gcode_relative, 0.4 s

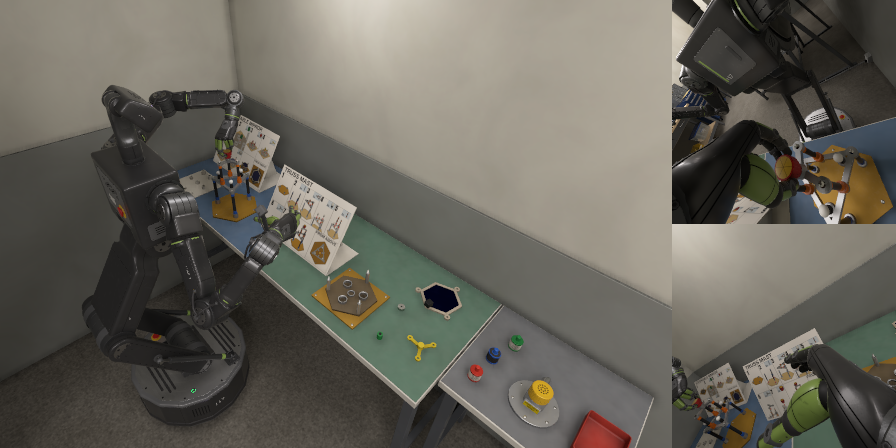R 277 -381 376, 23 92 -31, 97 -25 0, 96, tips 15 -12 123, 21 106 124, 4 106 125, -13 107 122, -28 104 102. L 441 193 298, 4 -5 -100, 92 39 2, 29, tips 15 -25 124, 24 -69 125, 6 -69 125, -10 -43 56, -22 -42 50. Base. Camera -285 -1211 1141, 55 55 -63, 73 -68 4

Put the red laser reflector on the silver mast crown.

T1 G91 G1 X-0.2 Y-0.7 Z-0.2
T2 G91 G1 X0.7 Y-0.8 Z-0.2 A0.1 B0.2 C-20.5 S14.3
